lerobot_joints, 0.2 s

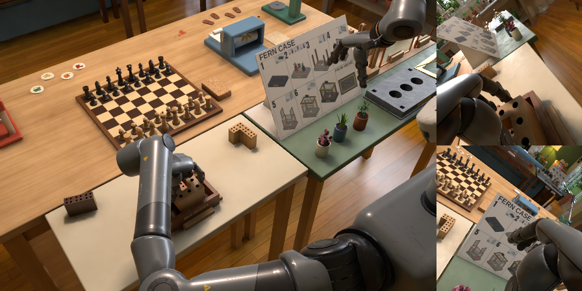R joints 84 91 -42 114 -89 93 -130, 462 -197 1138, 1 0 -100, 100 -8 1, 96, tips 17 -13 122, 29 106 123, 6 107 125, -18 107 121. L joints 43 81 -36 103 121 -70 -53, 539 268 897, -1 -7 -100, -19 98 -7, 53, tips 16 2 125, 27 -90 126, 6 -45 63, -14 -43 56. Torso joints 543. Base. Camera -105 571 1761, 60 -38 -71, -55 -84 -1
{"right_j1.pos": 84.3, "right_j2.pos": 91.2, "right_j3.pos": -41.6, "right_j4.pos": 114.2, "right_j5.pos": -88.9, "right_j6.pos": 93.5, "right_j7.pos": -129.8, "right_grip.pos": 100, "right_thumb_x.pos": 16.9, "right_thumb_y.pos": -12.7, "right_thumb_z.pos": 121.9, "right_index_x.pos": 29.1, "right_index_y.pos": 106.0, "right_index_z.pos": 123.5, "right_middle_x.pos": 5.6, "right_middle_y.pos": 107.0, "right_middle_z.pos": 124.6, "right_ring_x.pos": -18.0, "right_ring_y.pos": 106.8, "right_ring_z.pos": 121.1, "left_j1.pos": 43.5, "left_j2.pos": 80.9, "left_j3.pos": -35.7, "left_j4.pos": 102.5, "left_j5.pos": 121.2, "left_j6.pos": -70.4, "left_j7.pos": -52.8, "left_grip.pos": 55, "left_thumb_x.pos": 15.8, "left_thumb_y.pos": 2.2, "left_thumb_z.pos": 124.8, "left_index_x.pos": 27.5, "left_index_y.pos": -89.9, "left_index_z.pos": 125.8, "left_middle_x.pos": 5.6, "left_middle_y.pos": -44.8, "left_middle_z.pos": 63.0, "left_ring_x.pos": -13.6, "left_ring_y.pos": -43.1, "left_ring_z.pos": 56.3, "t1.pos": 543.5, "forward.pos": 0.0, "left.pos": 0.0, "turn_left.pos": 0.0}

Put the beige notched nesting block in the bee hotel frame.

{"right_j1.pos": 84.2, "right_j2.pos": 91.2, "right_j3.pos": -41.5, "right_j4.pos": 114.2, "right_j5.pos": -88.9, "right_j6.pos": 93.4, "right_j7.pos": -129.8, "right_grip.pos": 100, "right_thumb_x.pos": 16.8, "right_thumb_y.pos": -12.7, "right_thumb_z.pos": 121.9, "right_index_x.pos": 29.1, "right_index_y.pos": 105.9, "right_index_z.pos": 123.5, "right_middle_x.pos": 5.6, "right_middle_y.pos": 107.0, "right_middle_z.pos": 124.6, "right_ring_x.pos": -18.0, "right_ring_y.pos": 106.8, "right_ring_z.pos": 121.1, "left_j1.pos": 43.9, "left_j2.pos": 80.1, "left_j3.pos": -37.9, "left_j4.pos": 104.4, "left_j5.pos": 116.7, "left_j6.pos": -69.5, "left_j7.pos": -50.5, "left_grip.pos": 40, "left_thumb_x.pos": 18.7, "left_thumb_y.pos": -10.8, "left_thumb_z.pos": 126.8, "left_index_x.pos": 26.6, "left_index_y.pos": -77.8, "left_index_z.pos": 126.1, "left_middle_x.pos": 5.6, "left_middle_y.pos": -44.8, "left_middle_z.pos": 62.9, "left_ring_x.pos": -13.4, "left_ring_y.pos": -42.6, "left_ring_z.pos": 56.7, "t1.pos": 543.5, "forward.pos": 0.0, "left.pos": 0.0, "turn_left.pos": 0.0}
